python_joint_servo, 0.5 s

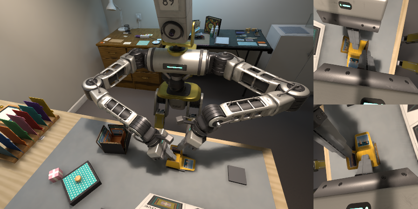R joints 88 22 -97 90 104 -51 -28, 462 58 42, 1 57 -82, 100 -2 0, 0. L joints 90 49 -92 115 95 -60 -29, 423 84 72, 13 -47 -87, -99 2 -15, 1. Torso joints 368. Base. Camera 771 114 634, -70 -24 -68, -26 96 -7
right.servo_j([1.542, 0.389, -1.689, 1.565, 1.816, -0.883, -0.483])
right.gripper.move(0.000)
left.servo_j([1.575, 0.862, -1.599, 2.005, 1.652, -1.048, -0.509])
left.gripper.move(0.001)
torso.move(0.368)
base.move(0.000, 0.000, 0.000)

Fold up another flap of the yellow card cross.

right.servo_j([1.531, 0.383, -1.692, 1.561, 1.806, -0.871, -0.482])
left.servo_j([1.574, 0.862, -1.599, 2.004, 1.652, -1.047, -0.510])
left.gripper.move(0.000)
